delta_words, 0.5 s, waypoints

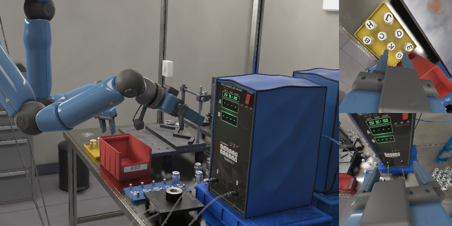R 68 309 1215, 73 49 49, 56 0 -83, 94. L -265 589 1970, 12 96 25, 90 0 -43, 39. Base. Camera 707, 1 24 97, 100 -4 0

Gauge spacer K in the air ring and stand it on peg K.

R right 0 L left 10 down 39 away 18 tipaway 2 ccw 7 B500500500
